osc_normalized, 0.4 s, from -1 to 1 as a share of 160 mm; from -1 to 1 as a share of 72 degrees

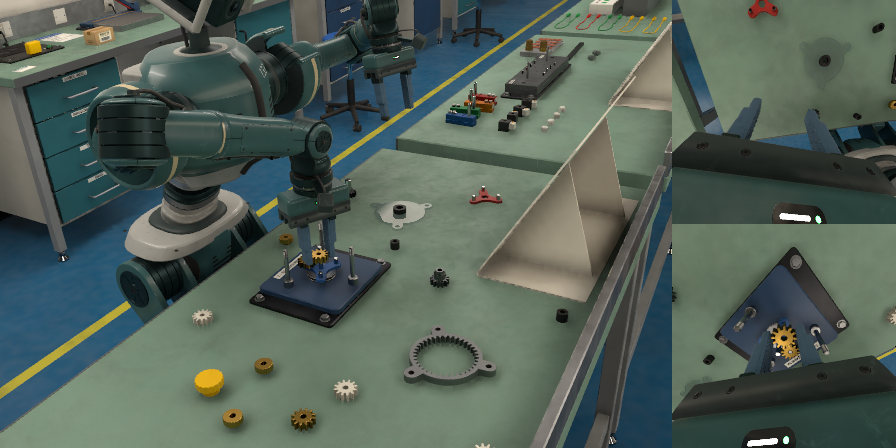R 349 -133 84, 1 0 -100, -50 -87 0, 32. L 271 324 190, 19 -7 -98, -35 -94 0, 61. Base. Camera 929 -966 669, -48 74 -46, 85 51 -6

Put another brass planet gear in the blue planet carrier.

[-0.002, 0.000, -0.062, 0.000, 0.000, 0.000, 0.51, 0.000, 0.000, 0.000, 0.000, 0.000, 0.000, -0.12, 0.000, 0.000, 0.000]
